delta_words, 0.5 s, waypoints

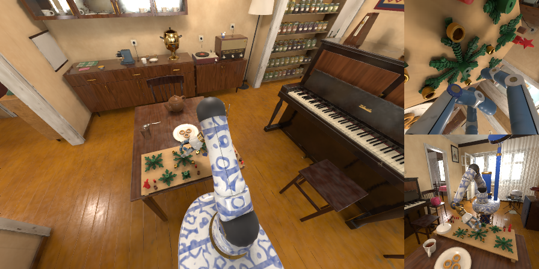R -114 694 488, -70 68 -20, -66 -73 -18, 39, tips 0 29 102, 23 14 146, -23 14 146. Base. Head -18 47. Camera 778, 0 73 68, 100 0 0

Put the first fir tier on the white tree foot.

R right 3 down 30 near 2 tipnear 1 cw 4 tipleft 2i501500500m499500500 B500500500
